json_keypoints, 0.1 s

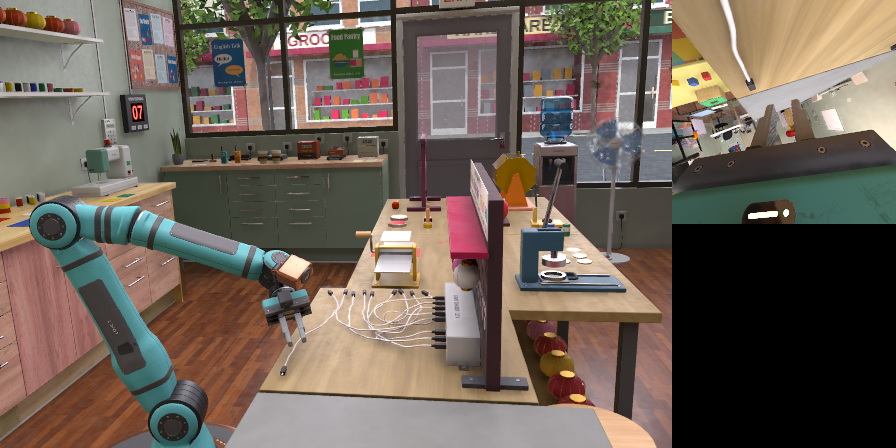R 438 -88 67, 44 -75 -50, 89 41 17, 22. Camera 837 -1277 611, -23 95 -22, 97 23 -4
{"arm": {"points": [385.0, 1.5, 126.6, 419.2, -96.8, 63.3, 456.9, -79.3, 70.6]}}

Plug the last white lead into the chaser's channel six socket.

{"arm": {"points": [392.9, -10.3, 123.6, 400.4, -111.1, 55.6, 441.1, -101.0, 58.1]}}
